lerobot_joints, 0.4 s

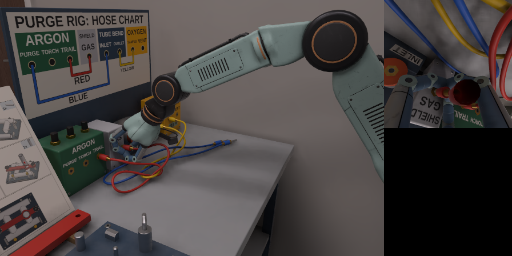R joints -5 16 88 1 27 -94, 658 61 48, 59 8 -81, -13 99 0, 0, tips 0 -9 131, 3 0 131, -6 4 131. Torso joints 82. Base. Camera 142 628 419, 44 -82 -36, -88 -48 2
{"j1.pos": -5.0, "j2.pos": 15.9, "j3.pos": 88.1, "j4.pos": 1.3, "j5.pos": 26.6, "j6.pos": -94.3, "grip.pos": 0, "thumb_x.pos": 0.0, "thumb_y.pos": -8.7, "thumb_z.pos": 131.2, "index_x.pos": 2.7, "index_y.pos": 0.0, "index_z.pos": 131.0, "middle_x.pos": -6.1, "middle_y.pos": 4.3, "middle_z.pos": 130.6, "t1.pos": 82.4, "forward.pos": 0.0, "left.pos": 0.0, "turn_left.pos": 0.0}

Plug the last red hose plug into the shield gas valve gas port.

{"j1.pos": -5.0, "j2.pos": 16.4, "j3.pos": 86.7, "j4.pos": 0.9, "j5.pos": 27.0, "j6.pos": -94.0, "grip.pos": 10, "thumb_x.pos": 0.0, "thumb_y.pos": 6.4, "thumb_z.pos": 118.5, "index_x.pos": -17.2, "index_y.pos": -10.0, "index_z.pos": 109.2, "middle_x.pos": 13.1, "middle_y.pos": -7.7, "middle_z.pos": 110.8, "t1.pos": 82.7, "forward.pos": 0.0, "left.pos": 0.0, "turn_left.pos": 0.0}
